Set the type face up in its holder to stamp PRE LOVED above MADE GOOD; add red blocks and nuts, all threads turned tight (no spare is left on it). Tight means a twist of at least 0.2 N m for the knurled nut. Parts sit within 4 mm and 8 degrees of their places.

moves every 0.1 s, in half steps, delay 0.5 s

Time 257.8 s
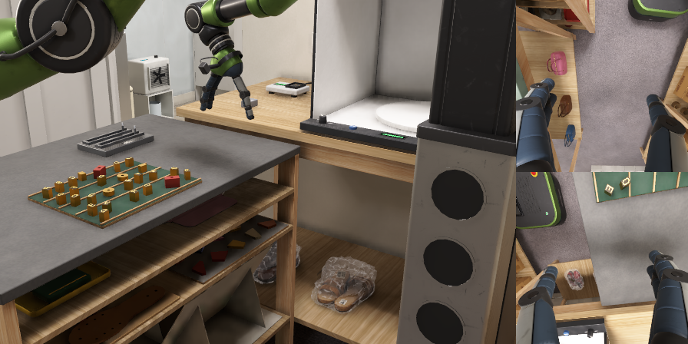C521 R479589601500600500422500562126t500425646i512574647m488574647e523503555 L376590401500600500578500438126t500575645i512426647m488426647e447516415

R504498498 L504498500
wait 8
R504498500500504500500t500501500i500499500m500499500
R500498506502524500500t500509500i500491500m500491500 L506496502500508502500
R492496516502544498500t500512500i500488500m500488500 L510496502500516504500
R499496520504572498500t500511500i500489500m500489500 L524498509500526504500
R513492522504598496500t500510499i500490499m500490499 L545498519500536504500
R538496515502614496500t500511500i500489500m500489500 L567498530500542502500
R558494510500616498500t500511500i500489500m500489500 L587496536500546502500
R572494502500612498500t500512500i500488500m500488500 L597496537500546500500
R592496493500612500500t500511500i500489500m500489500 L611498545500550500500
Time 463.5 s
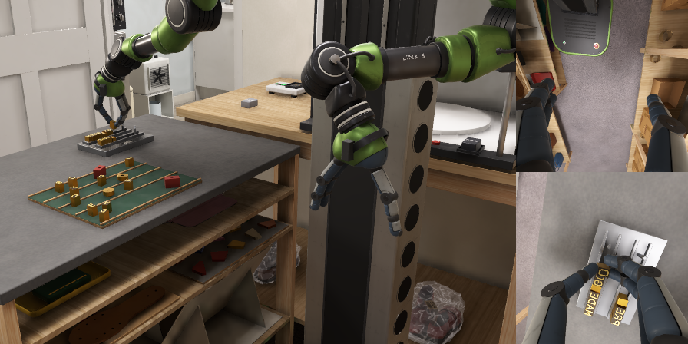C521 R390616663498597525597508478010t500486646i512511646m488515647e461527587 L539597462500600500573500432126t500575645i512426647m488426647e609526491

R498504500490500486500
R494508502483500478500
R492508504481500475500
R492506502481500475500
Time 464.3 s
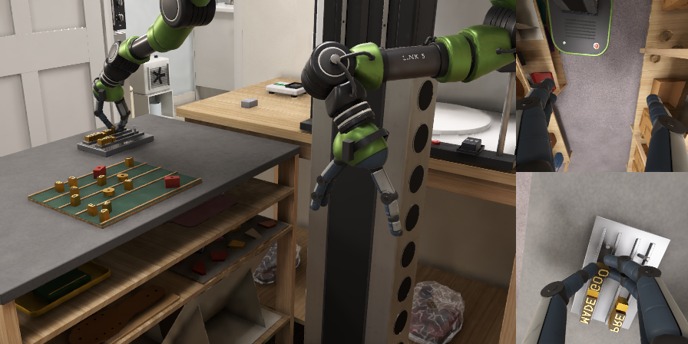C521 R390619663506598519598498478010t500486646i512511646m488515647e454521594 L539597461500600500573500432126t500575645i512426647m488426647e609526491

hold
hold
R500498500
hold
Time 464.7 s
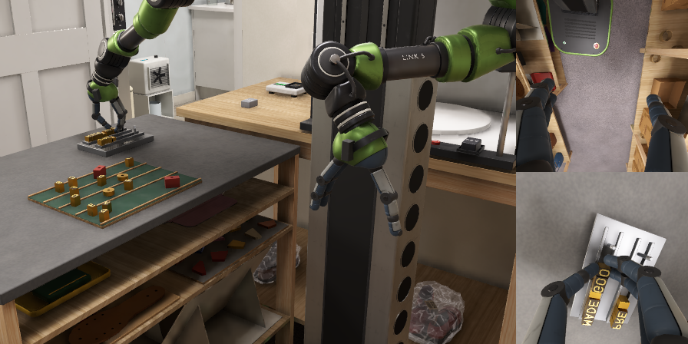C521 R389619663517598511597486479009t500487645i512511646m488516647e445513602 L539597462500600500573500432126t500575645i512426647m488426647e609526491

hold
hold
hold
R502498498
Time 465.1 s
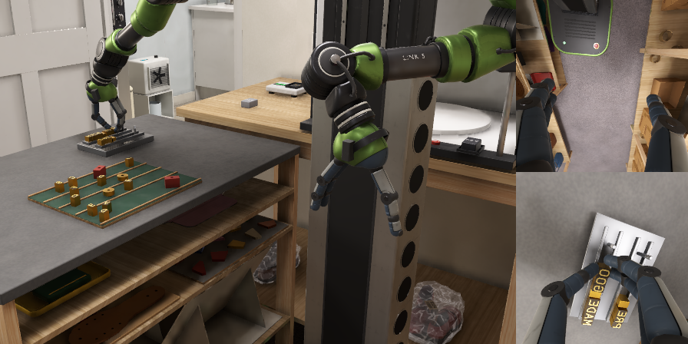C521 R389619663517598511597485479009t500487645i512511646m488516647e445512602 L539597462500600500573500432126t500575645i512426647m488426647e609526491

hold
hold
Rt500501500m500495499
Rm500499500
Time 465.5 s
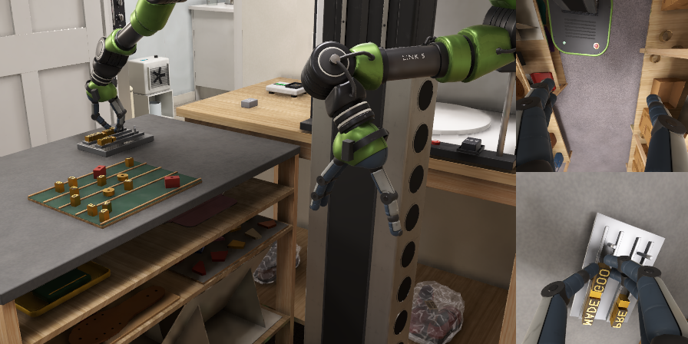C521 R389619663517598511597485479010t500487645i512511646m488516647e445512602 L539597462500600500573500432126t500575645i512426647m488426647e609526491

Rt500499500i500501500m500501500
Rt500497500i500503500m500502500
Rt500496500i500504500m500503499
Rt500495500i500505500m500504499
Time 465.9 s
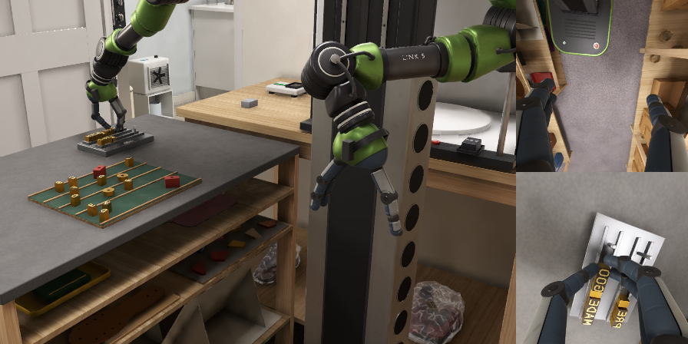C521 R389619663517598511597485479010t500487645i512511646m488516647e445513602 L539597462500600500573500432126t500575645i512426647m488426647e609526491

Rt500496500i500504500m500502500
Rt500497500i500504500m500499500
Rt500498500m500499500
hold
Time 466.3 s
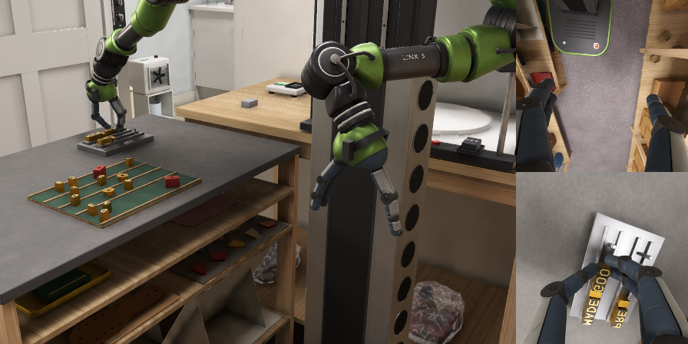C521 R389619663517598511597485479016t500484645i512514646m488519647e445513602 L539597462500600500573500432126t500575645i512426647m488426647e609526491

Ri500501501
hold
hold
R502490498i500499500m500499500
R502480496t500501500m500498500
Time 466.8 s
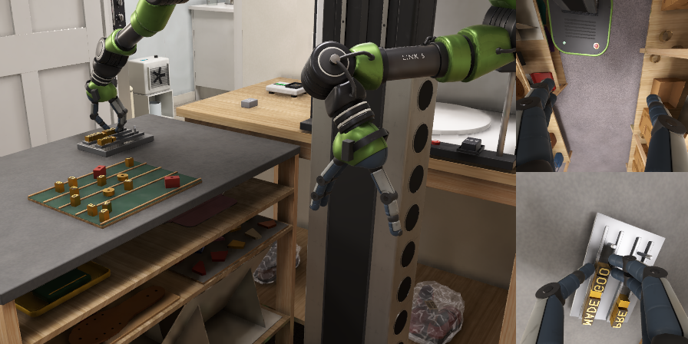C521 R389619663517598511597485479022t500480645i512519647m488520647e445513602 L539597462500600500573500432126t500575645i512426647m488426647e609526491

R502464496
R504454492500498500500
R507458478500492500500
R511472460500486500500
R516488428500476500500
R521496399500468502500
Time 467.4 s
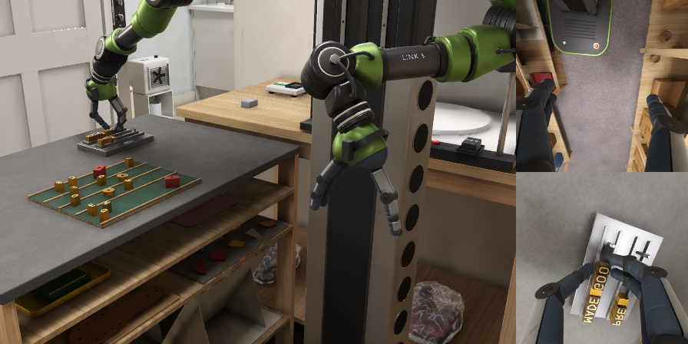C521 R389617662517598511597485479021t500481645i512519647m488518647e448516599 L539597462500600500573500432126t500575645i512426647m488426647e609526491

R528498365500458502500
R534498343500450502500
R537498329500444502500
R537500325500442502500
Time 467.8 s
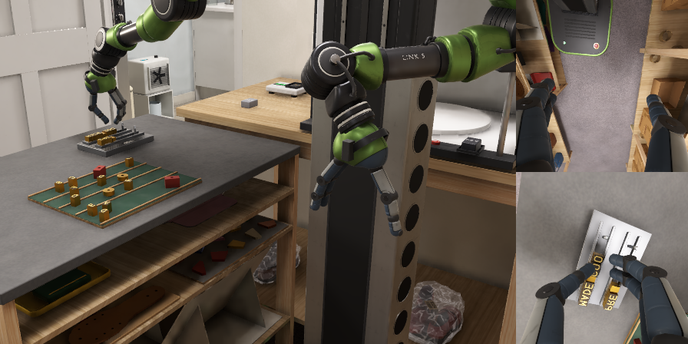C521 R390612657516598512598486486020t500481645i512518647m488518647e455523590 L539597462500600500573500432126t500575645i512426647m488426647e609526491

R537500323500442502500
R537500323500442502500
R537500323500442502500
R537500325498442502500
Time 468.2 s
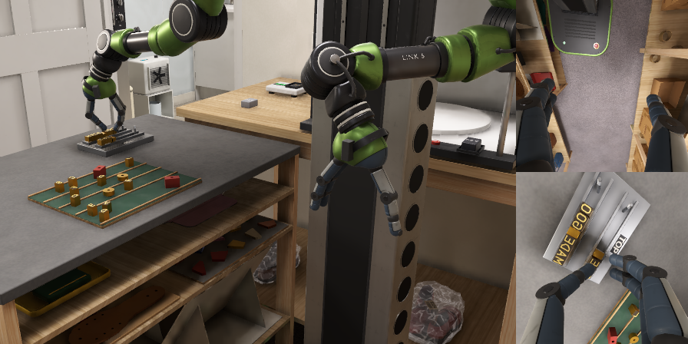C521 R394611633511598516598487512020t500481645i512518647m488518647e470533572 L539597461500600500573500432126t500575645i512426647m488426647e609526491

R537500325498442502500
R537500325498440502500
R535502325498440502500
R535502325498442502500
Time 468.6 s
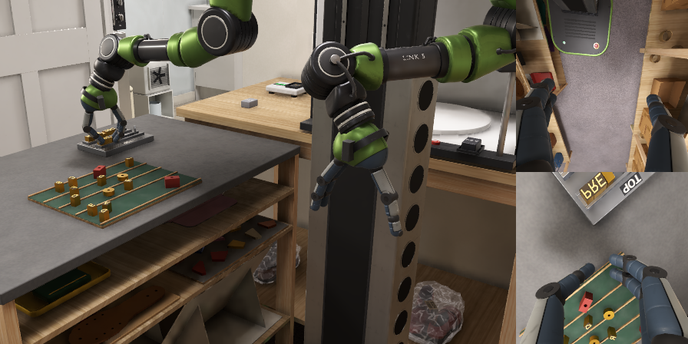C521 R400611603504598520589487544020t500481645i512518647m488518647e487536558 L539597461500600500573500432126t500575645i512426647m488426647e609526491

R535502325496442500500
R535502325496442500500
R533502331496444500500
R532502341496448502500
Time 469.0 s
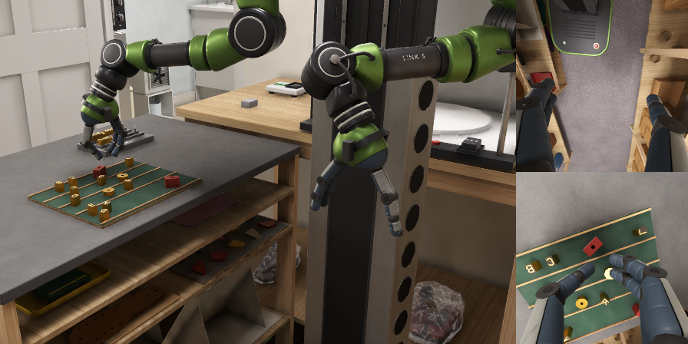C521 R406611573496598520569488572020t500481645i512518647m488518647e502534553 L539597461500600500573500432126t500575645i512426647m488426647e609526491

R526506363496454502500
R521510389496464500500
R514524426498474500500
R509532454498486500500
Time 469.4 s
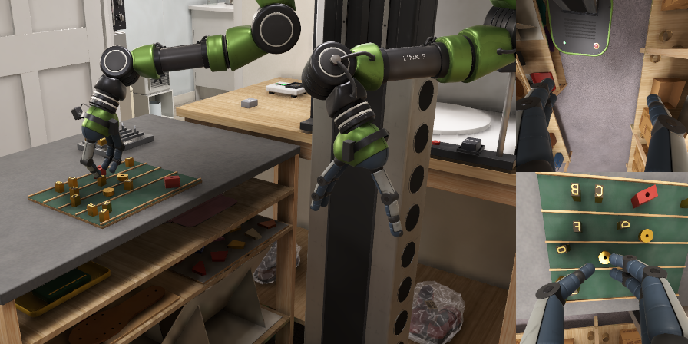C521 R412611544489598517541488590020t500481645i512518647m488518647e508533559 L539597461500600500573500432126t500575645i512426647m488426647e609526491

R503532478498492500500
R502524492
R500514498
hold
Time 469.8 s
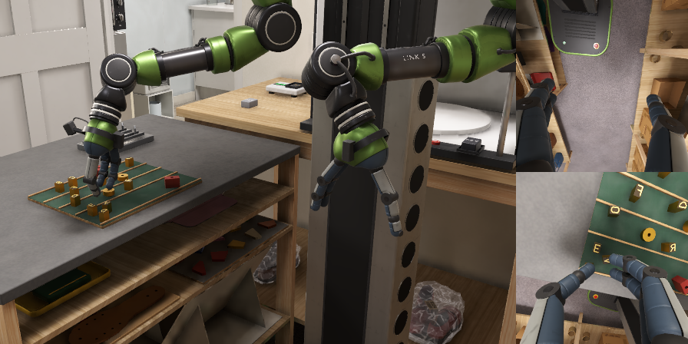C521 R416613524485598514519489598020t500481645i512518647m488518647e505534564 L539597461500600500573500432126t500575645i512426647m488426647e609526491

hold
hold
hold
hold
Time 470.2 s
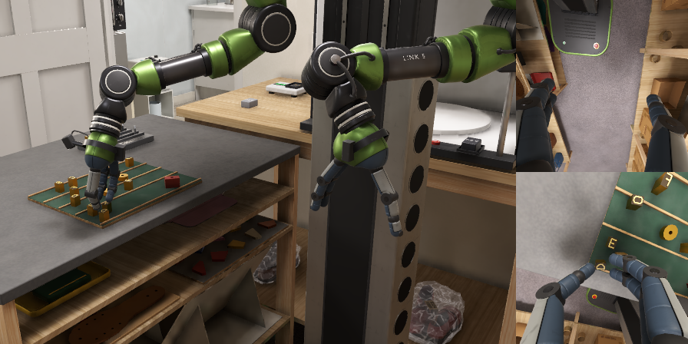C521 R417617521485598512516490598020t500481645i512518647m488518647e503534564 L539597461500600500573500432126t500575645i512426647m488426647e609526491

hold
hold
hold
R500502502
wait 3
R500502502
R500508504
R500516502
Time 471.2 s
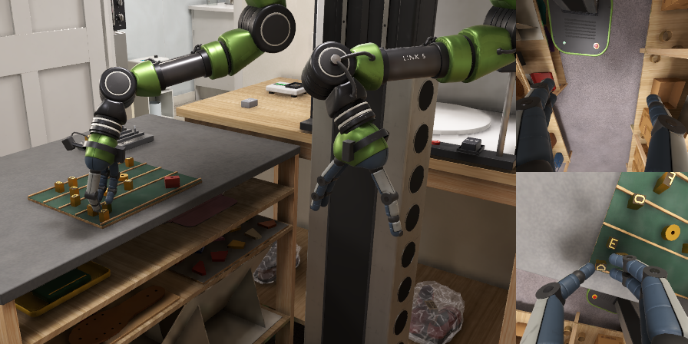C521 R417618521485598512516490598020t500481645i512518647m488518647e503534564 L539597461500600500573500432126t500575645i512426647m488426647e609526491

R500522502t500504500i500495500m500495500
R500522500
R498518500t500504500i500495500m500495500
R500512500t500501499i500498499m500498499
Rt500503498i500498498m500496498
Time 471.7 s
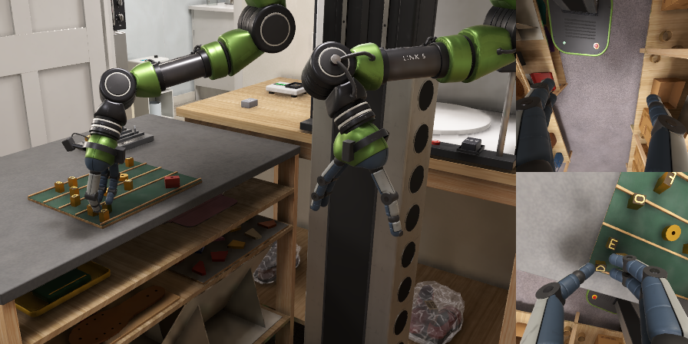C521 R417619522485598512516490598020t500481645i512518647m488518647e503534564 L539597461500600500573500432126t500575645i512426647m488426647e609526491

Rt500503499
Rt500504500i500498500m500495499
hold
Rt500503499
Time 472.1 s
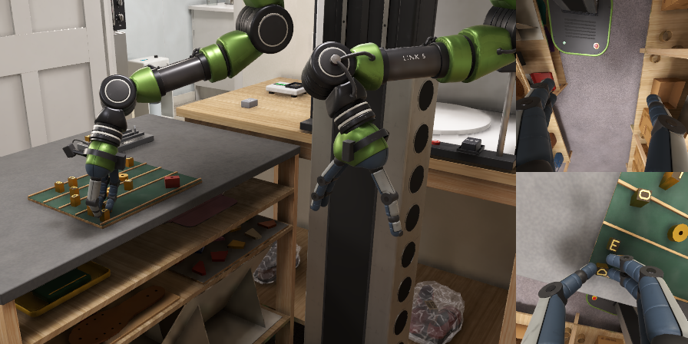C521 R416622521485598512516490598013t500484645i512514647m488515647e501534563 L539597461500600500573500432126t500575645i512426647m488426647e609526491

Rm500495498
hold
R500496502
R500484502
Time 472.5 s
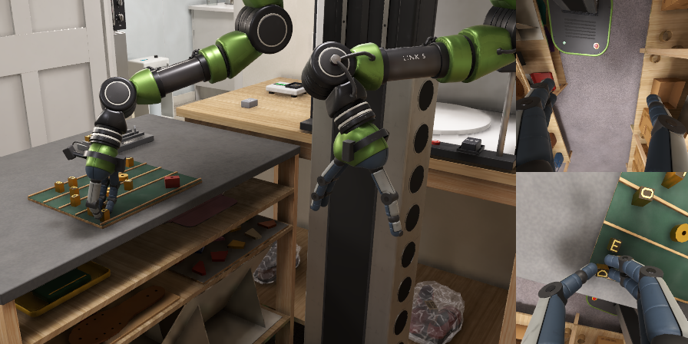C521 R416623521485598512516490598011t500485645i512511646m488515647e501534563 L539597461500600500573500432126t500575645i512426647m488426647e609526491

R500468502
R500452502
R498442512498504500500
R497438528498510500500
R492446556498520502500
R486462586498532502500
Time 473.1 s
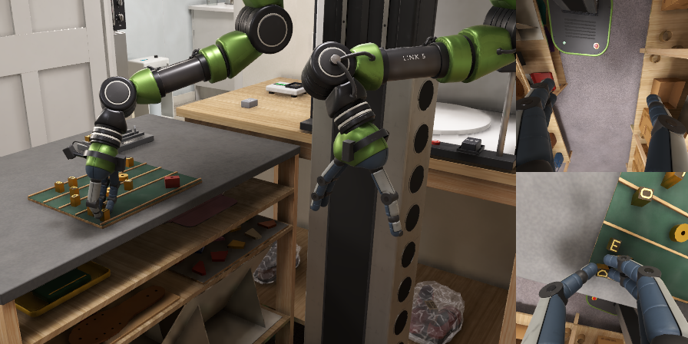C521 R416621522485598512516490598011t500485645i512511646m488515647e502534563 L539597461500600500573500432126t500575645i512426647m488426647e609526491

R481480621496544502500
R476492647494554504500
R475498665494560506500
R473500675494564506500
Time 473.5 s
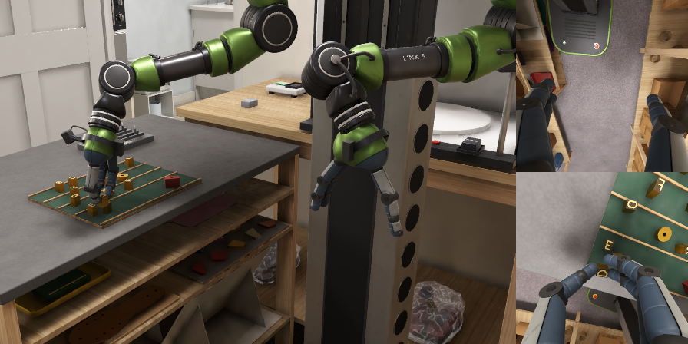C521 R416611525485598512520491597011t500485645i512511646m488515647e506533564 L539597461500600500573500432126t500575645i512426647m488426647e609526491

R473500679496564506500
R471500681498566506500
R471500681498566508500
R471500683498566508500
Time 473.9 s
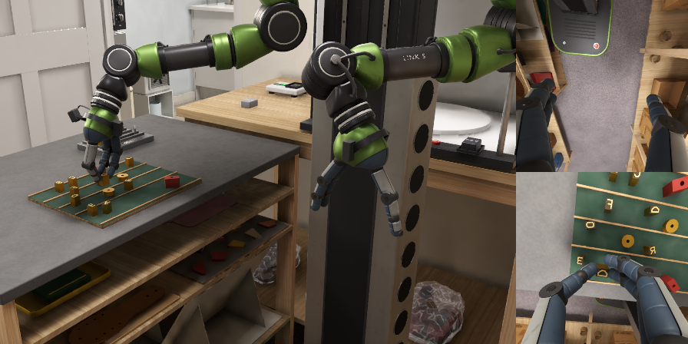C521 R412608544487598512543495590011t500485645i512511646m488515647e511533557 L539597461500600500573500432126t500575645i512426647m488426647e609526491

R471500683498566508500
R471500683500566508500
R471500681502566508500
R471500681502566508500
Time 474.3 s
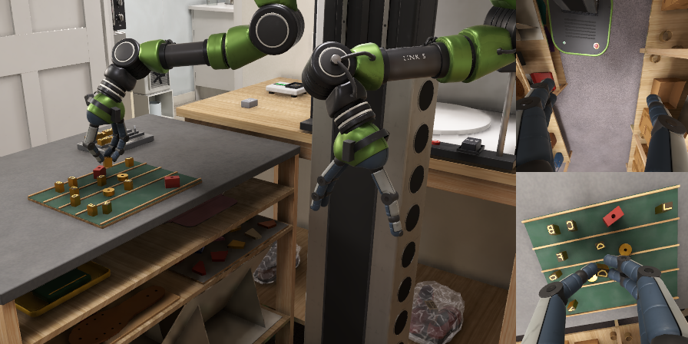C521 R408609574488598513573499568011t500485645i512511646m488515647e505534550 L539597461500600500573500432126t500575645i512426647m488426647e609526491

R471498681502566508500
R469498681504566508500
R469498677504564508500
R471498669504562508500
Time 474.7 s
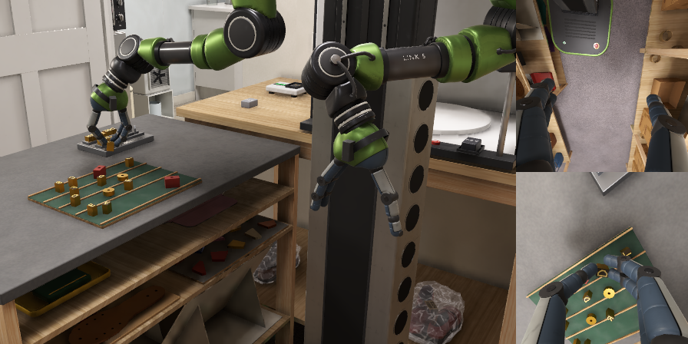C521 R402609608490598516595505532011t500485645i512511646m488515647e492535554 L539597461500600500573500432126t500575645i512426647m488426647e609526491

R474498651504556508500
R477498627506546506500
R483504593506534504500
R490512558504522504500
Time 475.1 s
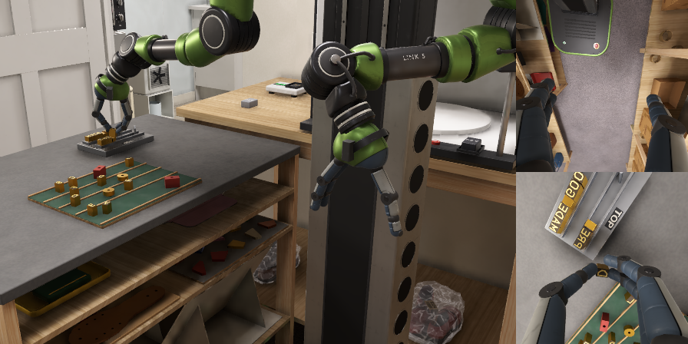C521 R398609634492598520600508499011t500485645i512511646m488515647e478535567 L539597461500600500573500432126t500575645i512426647m488426647e609526491

R495520530502512502500
R498520512
R500514504
hold
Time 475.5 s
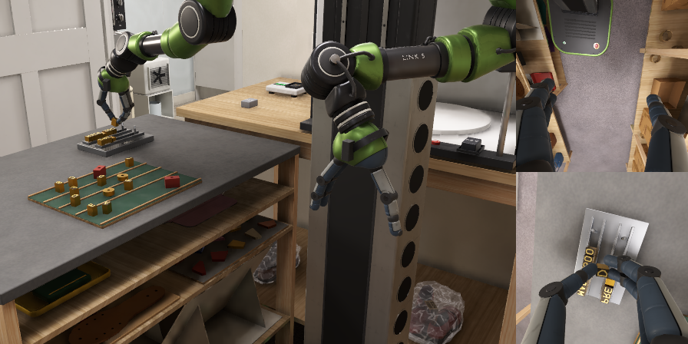C521 R394609659495597524594512468011t500485645i512511646m488515647e467530580 L539597462500600500573500432126t500575645i512426647m488426647e609526491

hold
hold
hold
hold
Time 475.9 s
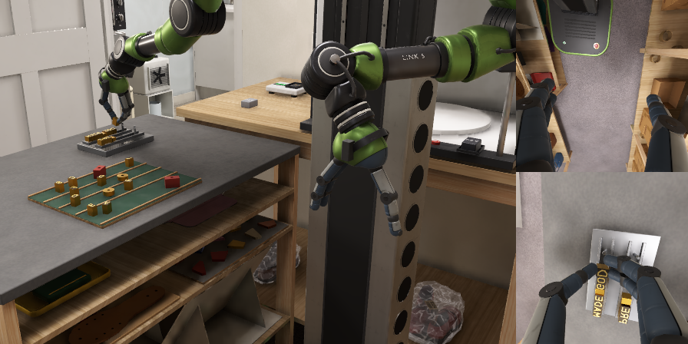C521 R392612665496597525591514462011t500485645i512511646m488515647e464528584 L539597462500600500573500432126t500575645i512426647m488426647e609526491

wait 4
R502498496
hold
hold
R502496498
hold
hold
hold
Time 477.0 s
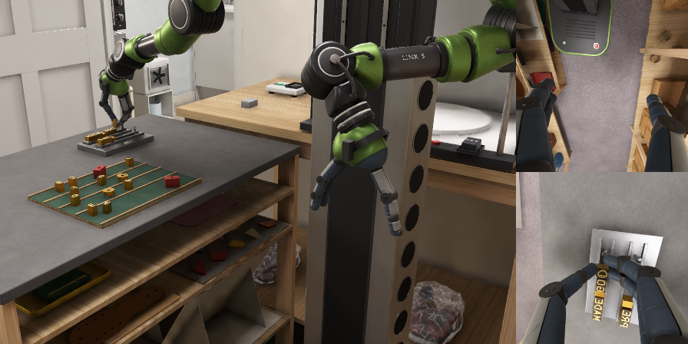C521 R392613665496597525591514462011t500485645i512511646m488515647e464528584 L539597462500600500573500432126t500575645i512426647m488426647e609526491

R500498502500492500500
R500500502500484498500
R500508502
R502516500
R502518500
R502516498500498500500
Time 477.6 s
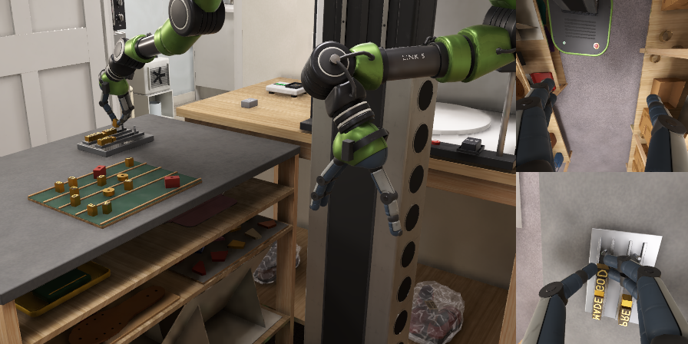C521 R392613665496597525592514464011t500485645i512511646m488515647e464528584 L539597462500600500573500432126t500575645i512426647m488426647e609526491

R504512498
R506508496
R506506498500500498500
R504504498496500494500
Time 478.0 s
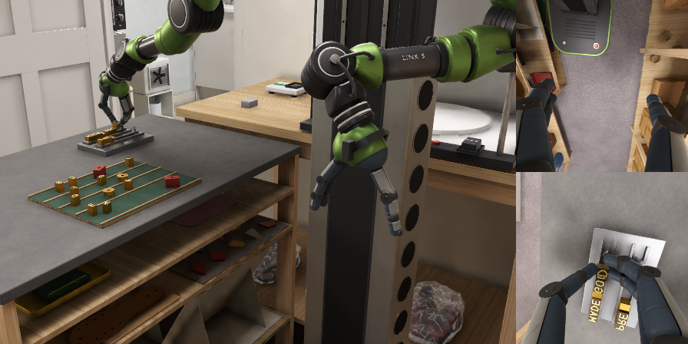C521 R392615665495597525594513468011t500485645i512511646m488515647e463527586 L539597462500600500573500432126t500575645i512426647m488426647e609526491

R498504500490500486500
R494506502485500478500
R490508504481500475500
R490506502481500475500
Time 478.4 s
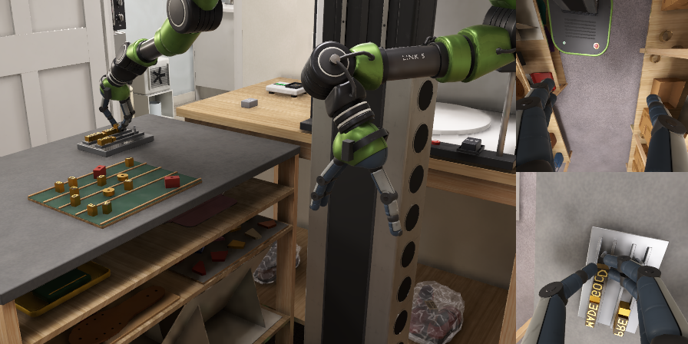C521 R393617665495597525594512469011t500485645i512511646m488515647e462527587 L539597462500600500573500432126t500575645i512426647m488426647e609526491

R492504502485500480500
R496502500492500486500
Ri500497498
hold
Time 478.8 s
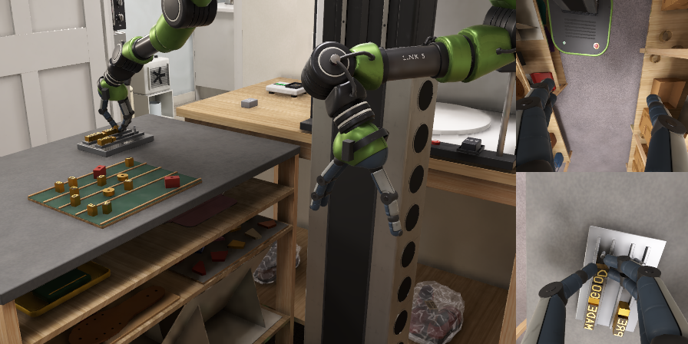C521 R392619665507598517595498468011t500485645i512512646m488514647e456523593 L539597462500600500573500432126t500575645i512426647m488426647e609526491

hold
hold
Rt500501500i500498500m500498500
Rt500501500i500500501m500499500
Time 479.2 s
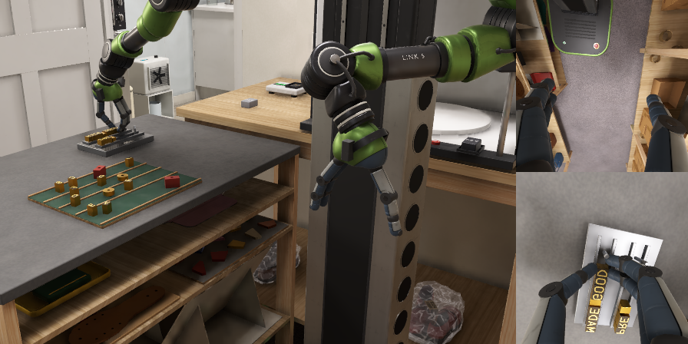C521 R391620665515598512594489469012t500485645i512513646m488514647e448516600 L539597462500600500573500432126t500575645i512426647m488426647e609526491

Rt500498500i500501500m500502500
Rt500497500i500502500m500503500
hold
Rt500499500
R502498498
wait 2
Ri500501500
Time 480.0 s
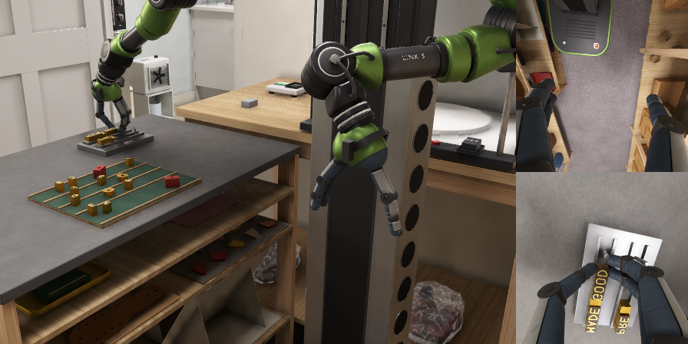C521 R391620665515598512594489469018t500482645i512516647m488517647e448515600 L539597462500600500573500432126t500575645i512426647m488426647e609526491

Rt500499500i500502500
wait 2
R500488500t500498500i500502500m500501499
R500476500
R502460498m500501500
R504452494500496500500
R509460480498486502500
R515474464498474502500
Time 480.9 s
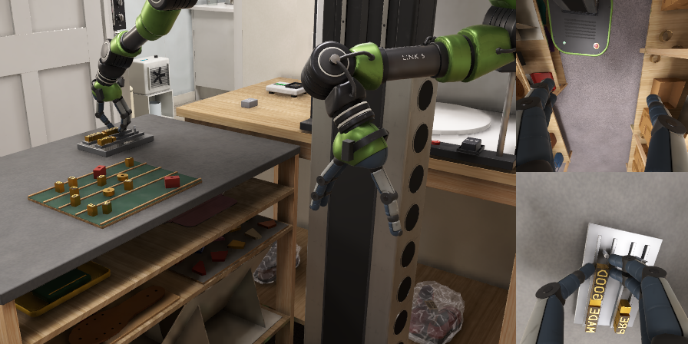C521 R391619665515598512594489469021t500480645i512518647m488518647e449516600 L539597462500600500573500432126t500575645i512426647m488426647e609526491

R524488433496452502500
R533494407494432502500
R545498379490408502500
R550498361488394502500
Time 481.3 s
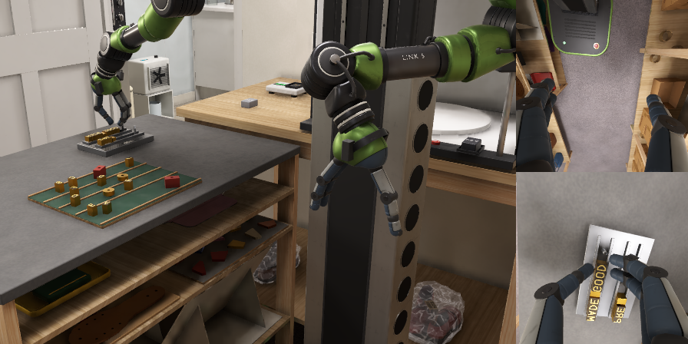C521 R391613665515598512595489471023t500479645i512519647m488519647e453521595 L539597462500600500573500432126t500575645i512426647m488426647e609526491

R554500346486382500500
R554500342486378498500
R552500345488382494500
R550500355488388494500
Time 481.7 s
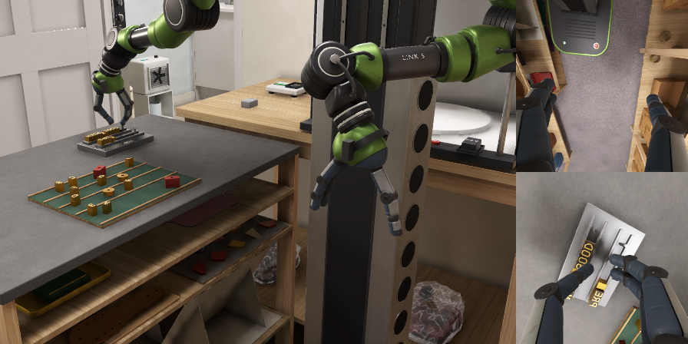C521 R396611651509599513599490506023t500479645i512519647m488519647e464529584 L539597462500600500573500432126t500575645i512426647m488426647e609526491

R543504375490404492500
R535510401492424494500
R524522433494448494500
R515532460496468496500
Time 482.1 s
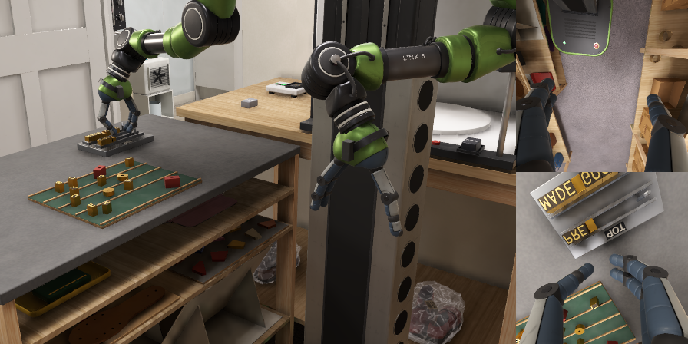C521 R405611625502599510573492568023t500479645i512519647m488519647e474534571 L539597461500600500573500432126t500575645i512426647m488426647e609526491

R508532482
R504526492
hold
hold
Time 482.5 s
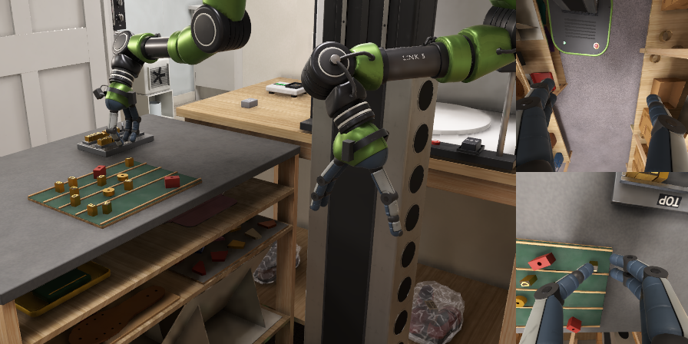C521 R411613607501600507532493594023t500479645i512519647m488519647e479535565 L539597461500600500573500432126t500575645i512426647m488426647e609526491

hold
hold
hold
hold
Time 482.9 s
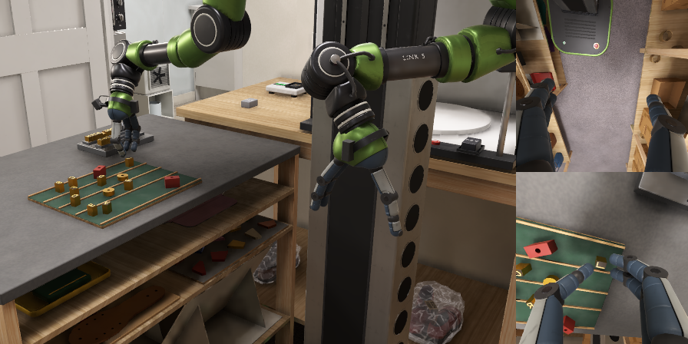C521 R412618604502600506526494596023t500479645i512519647m488519647e478535565 L539597461500600500573500432126t500575645i512426647m488426647e609526491

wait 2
R502504500
R502510502
R502518502
R502524500t500504500i500496500m500495500
R500524500i500495500
R500520500t500504500i500495500m500494500
Rt500504500i500495500
